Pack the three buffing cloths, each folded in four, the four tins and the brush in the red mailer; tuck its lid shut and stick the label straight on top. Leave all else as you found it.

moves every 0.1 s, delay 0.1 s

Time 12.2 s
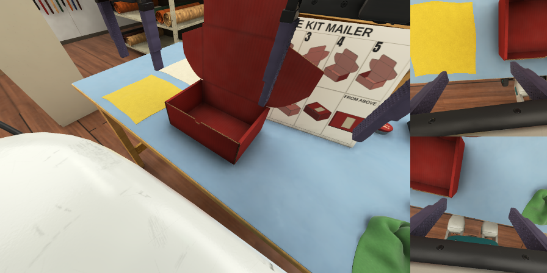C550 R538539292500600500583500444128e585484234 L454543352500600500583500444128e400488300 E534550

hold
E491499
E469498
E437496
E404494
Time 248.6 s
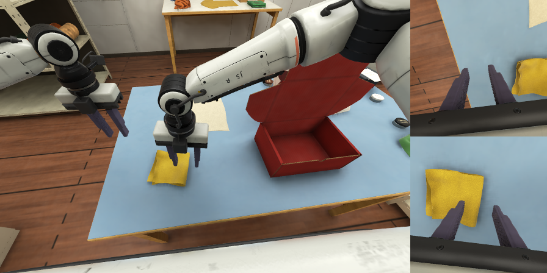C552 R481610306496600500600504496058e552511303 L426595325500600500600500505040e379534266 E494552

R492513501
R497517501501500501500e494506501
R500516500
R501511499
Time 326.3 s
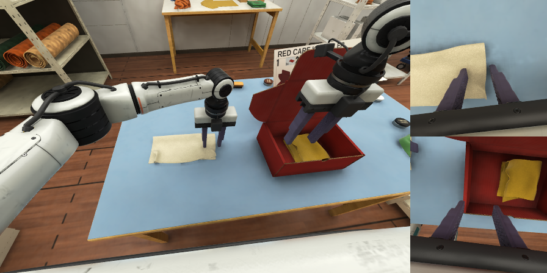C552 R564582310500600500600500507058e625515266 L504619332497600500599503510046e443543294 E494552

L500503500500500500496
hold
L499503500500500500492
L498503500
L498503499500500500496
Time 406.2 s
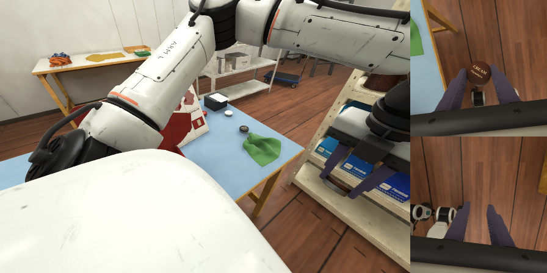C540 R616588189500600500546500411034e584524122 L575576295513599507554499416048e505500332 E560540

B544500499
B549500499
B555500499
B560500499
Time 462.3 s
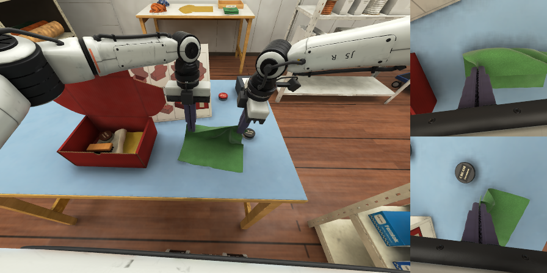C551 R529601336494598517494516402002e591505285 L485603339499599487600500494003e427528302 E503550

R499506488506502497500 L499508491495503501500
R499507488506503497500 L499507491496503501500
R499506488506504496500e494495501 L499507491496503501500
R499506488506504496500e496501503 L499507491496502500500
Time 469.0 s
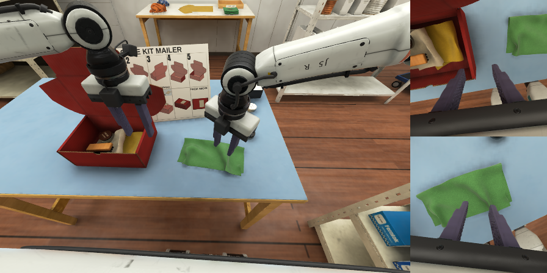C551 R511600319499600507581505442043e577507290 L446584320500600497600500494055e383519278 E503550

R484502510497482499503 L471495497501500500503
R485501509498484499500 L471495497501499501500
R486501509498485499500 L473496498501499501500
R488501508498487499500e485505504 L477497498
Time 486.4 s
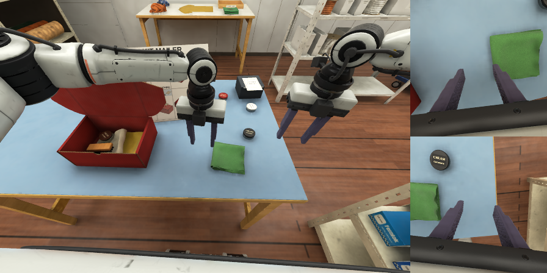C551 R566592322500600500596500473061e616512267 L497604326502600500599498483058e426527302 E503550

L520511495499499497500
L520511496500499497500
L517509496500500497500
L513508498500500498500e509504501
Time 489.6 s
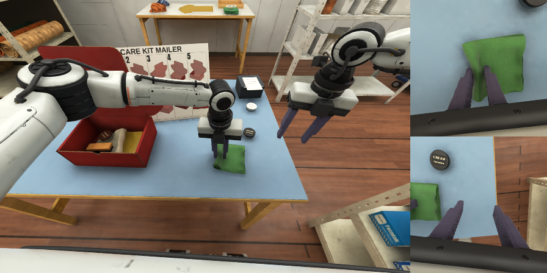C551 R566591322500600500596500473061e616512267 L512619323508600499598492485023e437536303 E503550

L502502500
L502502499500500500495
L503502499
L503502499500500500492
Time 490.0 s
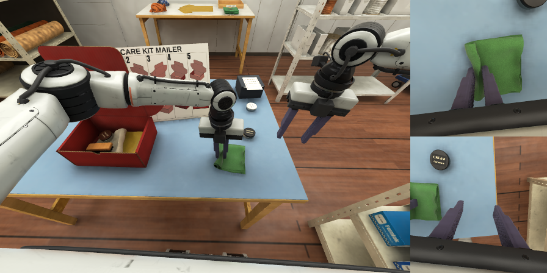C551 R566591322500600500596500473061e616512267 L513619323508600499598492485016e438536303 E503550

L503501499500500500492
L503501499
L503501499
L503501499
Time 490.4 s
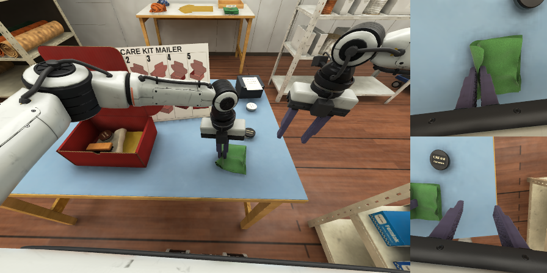C551 R566591322500600500596500473061e616512267 L515619323508600499598492485008e438536303 E503550

L503500500
hold
L501500500
hold
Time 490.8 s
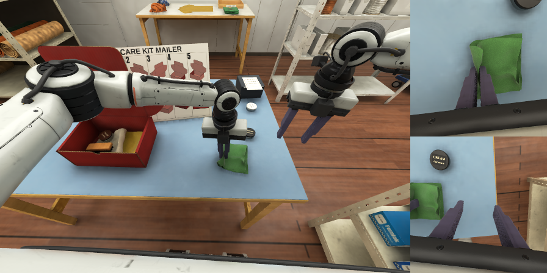C551 R566591322500600500596500473061e616512267 L515619323508600499598492485007e439536303 E503550

hold
L499498500500500501500
R500500501 L494488501500499504500
R499500502 L489477502501499507495e505481500
R498500503 L485474503501498506500e499479500
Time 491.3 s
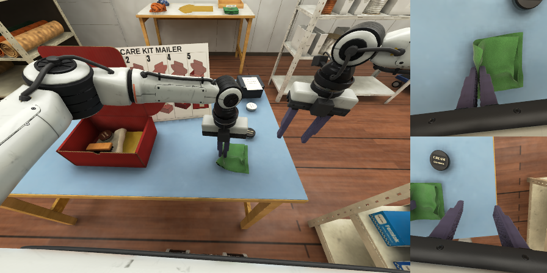C551 R566592323500600500596500473061e616512267 L513614323503600500599497486006e440532303 E503550

R498501504 L481476503500498503500e489484500
R497501506500501500500 L477480505500498501500e479488499
R495500507 L475481506500498500500e476487498
R494501507500501500500 L472484505499498500500
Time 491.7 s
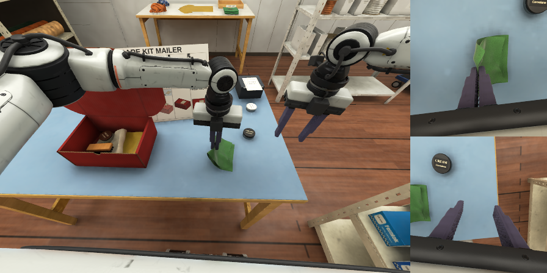C551 R565592325500600500596500472061e614512269 L504605325500600500599500489004e432526302 E503550

R494502507500501500503 L471485506500498500500
R493502508500501500500 L470487506500497500500
R493502508500502500500 L469488506
R493502508 L469489506499498501500
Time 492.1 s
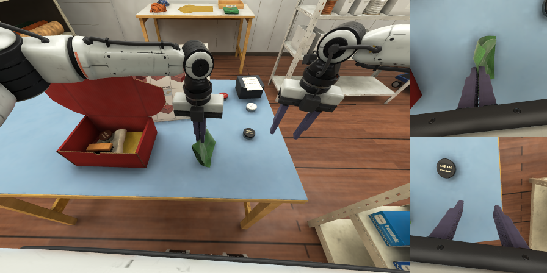C551 R562593328500600500596500470063e611512273 L490599327501600500600499492004e420523300 E503550

R493502509500502500500 L469490506500498501500
R493502509 L469492506500497501500
R492503510500502500500 L468493506e477494491
R491503510 L467493506500498500500
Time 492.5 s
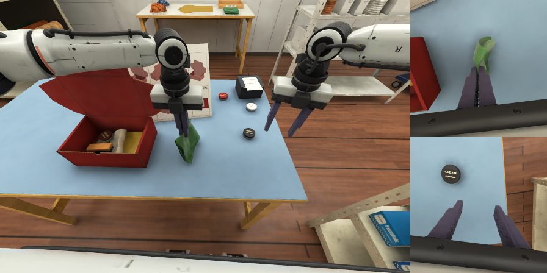C551 R559594332500600500595500468064e607513277 L476595330500600500600500495004e409521297 E503550

R492503510500502500500 L467493506500498500500
R492503510501502500500 L469495505500498500500
R492504509501502500500 L471496505500498500500
R493503508500502500500 L474498503
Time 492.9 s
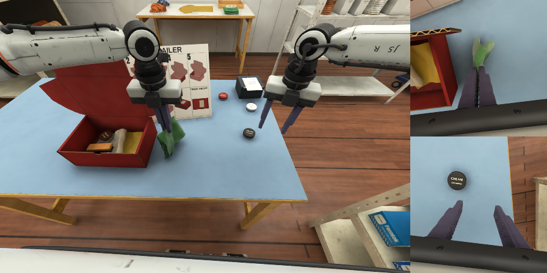C551 R555595337500600500594500465064e603514280 L463593332501600500600499498004e399521292 E503550

R493503508500502500503 L477499502
R494503507 L478500502
R495503506500501500500 L479501502
R495503506 L481501502e491497493
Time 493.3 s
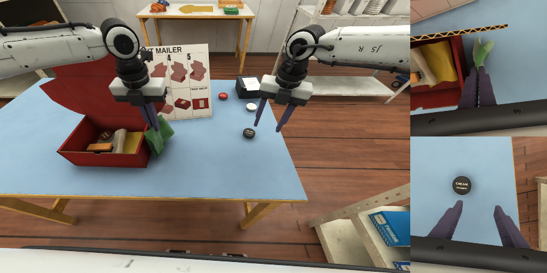C551 R552597340500600499593500463067e599515283 L453593333500600500600500498004e392522287 E503550

R495503506501501500500 L482500502e491498493
R495503506501501500500 L483500502e491500493
R495503505500502500500 L483501501
R495504505 L484500501
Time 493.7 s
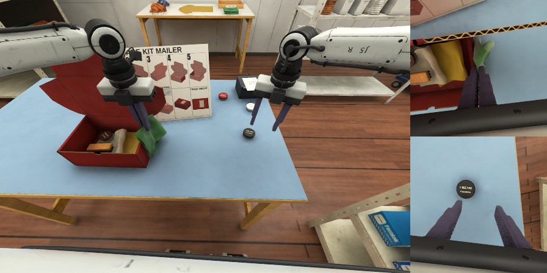C551 R550598342500600500592500461067e597516285 L445593334500600500600500498004e388522284 E503550

R495503505500501500500 L484500501
R495503505e493497503 L483501501
R495504505500501500500e492499504 L483502501
R495504506500502500500 L484504500
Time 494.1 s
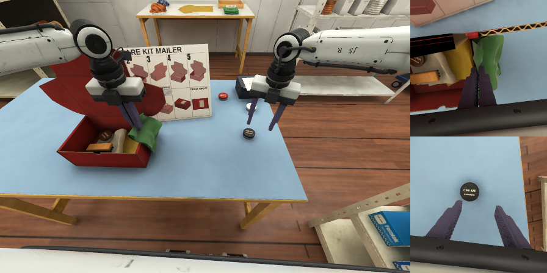C551 R548599344500600500592500460067e593516287 L438593334500600501600500498004e384522281 E503550

R495505505500502500500 L484507500
R495504505 L485509500
R495505505501501500503 L485511501
R496505505501502500500 L485512501
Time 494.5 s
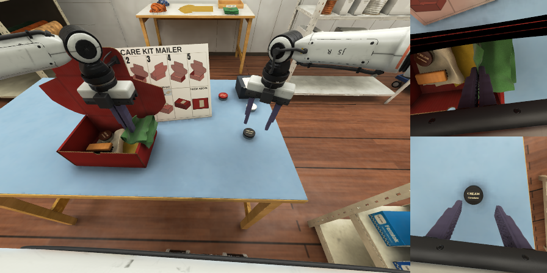C551 R546601347500600500591500458067e590517289 L431597334500600500600500498004e381525278 E503550

R496505504 L484512500
R496505503 L484511500
R497505503 L483512500
R497506503 L482512500
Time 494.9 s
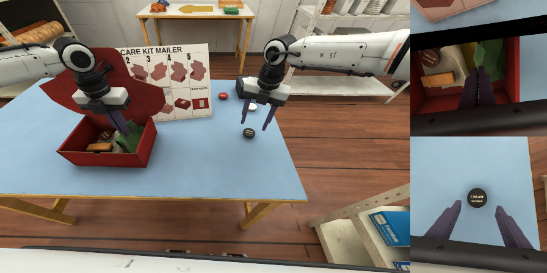C551 R544604348500600500590500457070e588519290 L424602334500600500600500498004e378527275 E503550

R497506502 L482511500
R498505502 L485509500
R499503502 L490507501
L494504501
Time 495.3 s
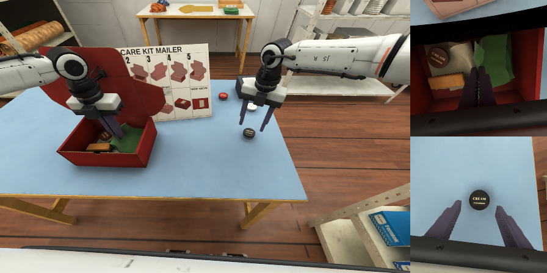C551 R543606349500600500590500457070e587520291 L418606334500600500600500498004e376529272 E503550

R500501500 L498501500
hold
hold
hold
L499505500e501497501
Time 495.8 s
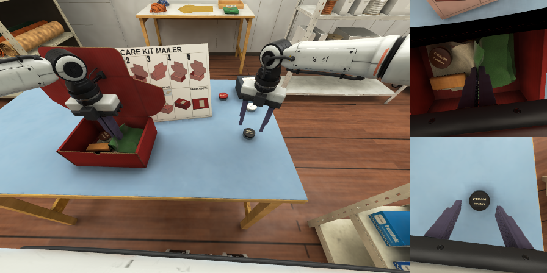C551 R543606349500600500590500457070e587520291 L417606334500600500600500498004e376529272 E503550

L498510500
L498511500
L499512499
L499511500
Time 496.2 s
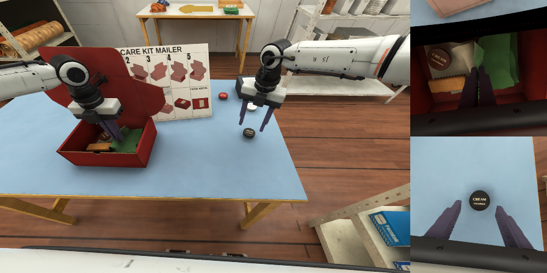C551 R543606349500600500590500457070e587520291 L417611334500600500600500498004e376530272 E503550

L500510500
L500507499
L499505500500500500511
L498502500
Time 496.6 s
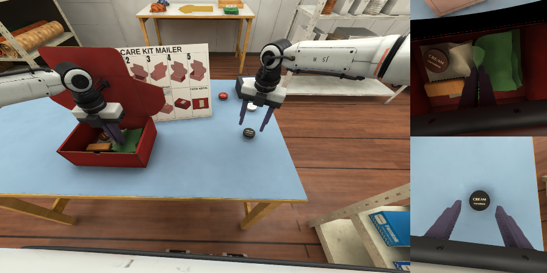C551 R543606349500600500590500457070e587520291 L416614334500600500600500498004e376531272 E503550

L497501500500499500515
L497500500
L498499500
L499495500
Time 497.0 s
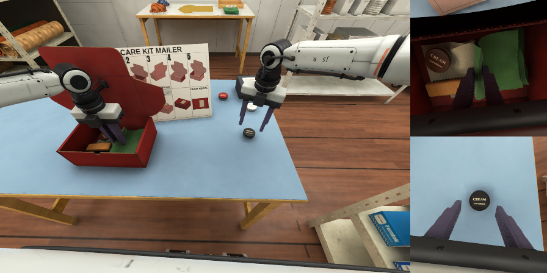C551 R543606349500600500590500457070e587520291 L415614334500600500600500499019e376531272 E503550

L499491500500501500506
L498488500
L497486500500500500508
L496486500
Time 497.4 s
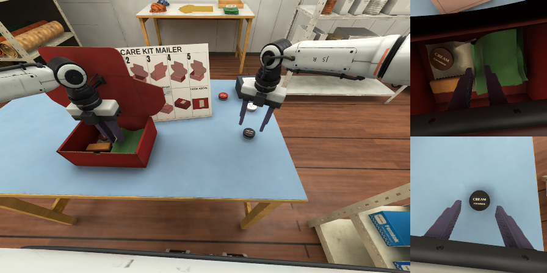C551 R543606349500600500590500457070e587520291 L414609334500600501600500498033e375529271 E503550

L495488500
L496492501
hold
L500500500
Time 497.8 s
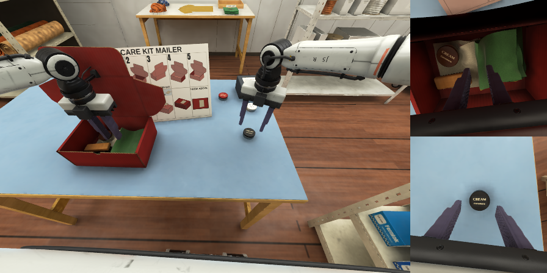C551 R543606349500600500590500457070e587520291 L413606334500600501600500498033e374529270 E503550

hold
L500499499499500501503
L499489499
L497478499500500500500
L494472498
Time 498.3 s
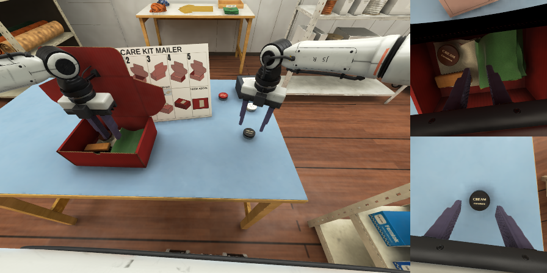C551 R543606349500600500590500457070e587520291 L413602334500600500600500498033e374527269 E503550

L492472496
L486473492
L480475487e490491482
L477477485e489494480
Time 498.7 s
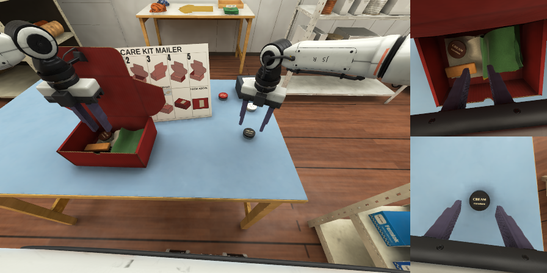C551 R543606349500600500590500457070e587520291 L408590331500600500600500498036e371524264 E503550

L477479485
L481485487
L486490491
L493495496
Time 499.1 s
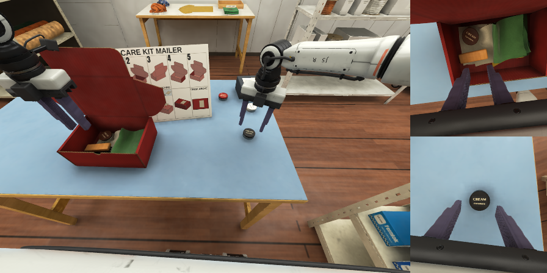C551 R543606349500600500590500457070e587520291 L399583325500600500600500498036e367524257 E503550

hold
hold
R500506500505500497500
R501512500509500495497
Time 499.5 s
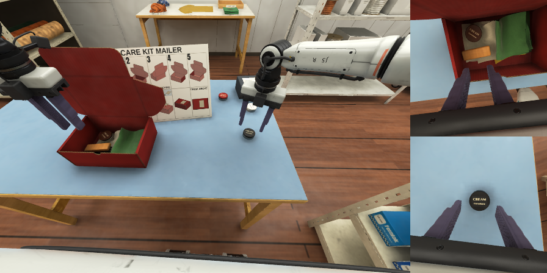C551 R543607349500600501590500457070e587520290 L398582324500600500600500498036e367524256 E503550

R501516499509500496500
R500518500507500497500
R500519501504500498500
R501517502
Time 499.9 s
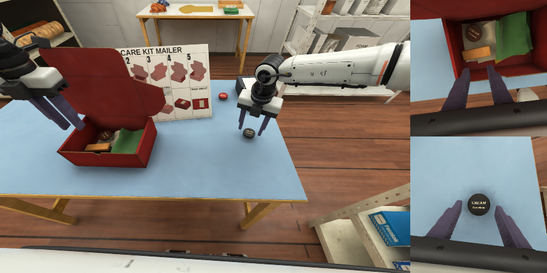C551 R543614349507599513590500457067e588521290 L398582324500600500600500498036e367524257 E503550

R501513502
R501510501
R501505501
hold
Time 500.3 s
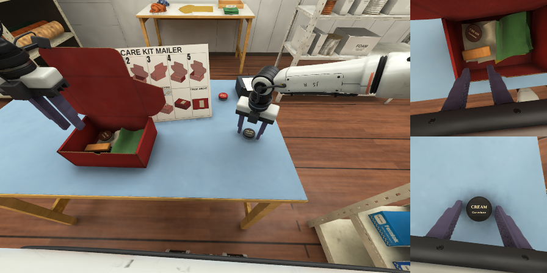C551 R544619350507599514590500457067e587523291 L398582324500600500600500498036e367524257 E503550

hold
R500500500500500500489
hold
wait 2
R500500500500500500488
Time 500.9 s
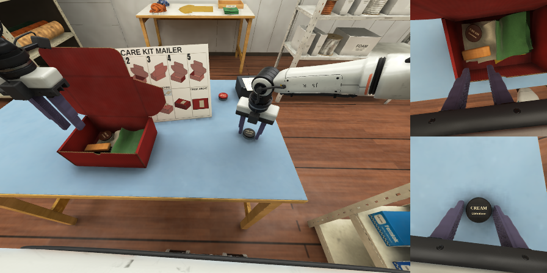C551 R544619350507599514590500457056e587523291 L398582324500600500600500498036e367524257 E503550

hold
hold
hold
R500500500500500500490
hold
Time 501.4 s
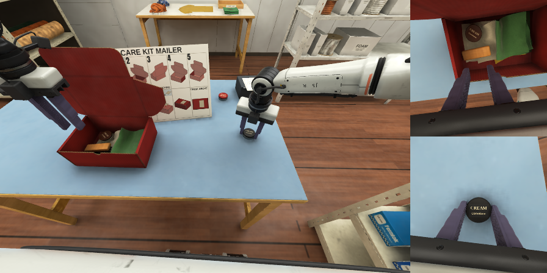C551 R544619350507599514590500457049e588523291 L398582324500600500600500498036e367524257 E503550

hold
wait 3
R499489497
R498478494
R497470492
